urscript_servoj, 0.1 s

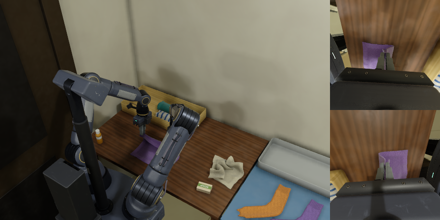R joints -8 42 15 93 -28 66 -51, 449 -79 87, -16 0 -99, -99 0 16, 4. L joints -8 37 6 96 -24 63 -62, 446 137 86, -16 0 -99, 99 0 -16, 4. Torso joints 493. Base. Camera -607 -828 1376, 62 47 -63, 57 -82 -5
servoj([-0.1405, 0.7382, 0.2697, 1.6188, -0.4850, 1.1487, -0.8927]) # right
rq_move(247) # right
servoj([-0.1318, 0.6461, 0.1088, 1.6833, -0.4124, 1.1020, -1.0737]) # left
rq_move(245) # left
set_torso([0.493])
set_base([0.000, 0.000, 0.0000])

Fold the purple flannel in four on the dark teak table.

servoj([-0.1319, 0.7566, 0.2727, 1.6198, -0.4678, 1.1671, -0.8989]) # right
rq_move(255) # right
servoj([-0.1209, 0.6688, 0.1114, 1.6818, -0.3955, 1.1283, -1.0825]) # left
rq_move(247) # left
set_base([0.000, 0.000, 0.0001])
